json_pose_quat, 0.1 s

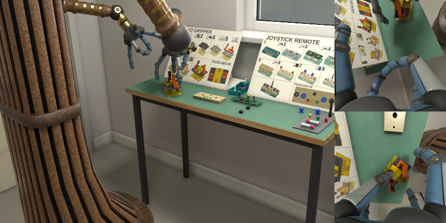R 610 20 88, 0 0 -100, -82 57 0, 75, tips 0 0 179, 95 1 179, 0 95 179, -94 0 179. L 657 286 148, 26 -56 -79, -91 -43 0, 0, tips 0 8 162, 131 0 169, 0 -8 162, -131 0 169. Base. Camera -637 -1315 629, 61 70 -37, 74 -67 -6
{"right": {"position": [0.610, 0.020, 0.088], "rotation": [0.000, 0.463, -0.886, 0.000], "gripper": 0.075, "thumb": [0.000, 0.000, 0.179], "index": [0.095, 0.001, 0.179], "middle": [0.000, 0.095, 0.179], "ring": [-0.094, 0.000, 0.179]}, "left": {"position": [0.657, 0.286, 0.148], "rotation": [0.175, 0.798, -0.507, 0.275], "gripper": 0.000, "thumb": [0.000, 0.008, 0.162], "index": [0.131, 0.000, 0.169], "middle": [0.000, -0.008, 0.162], "ring": [-0.131, 0.000, 0.169]}, "base": [0.000, 0.000, 0.000]}

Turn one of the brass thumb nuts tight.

{"right": {"position": [0.610, 0.020, 0.089], "rotation": [0.001, 0.654, -0.756, 0.000], "middle": [0.000, 0.094, 0.179], "ring": [-0.095, 0.000, 0.178]}, "left": {"position": [0.657, 0.286, 0.147], "thumb": [0.000, 0.007, 0.161], "index": [0.131, 0.000, 0.168], "middle": [0.000, -0.006, 0.161]}}
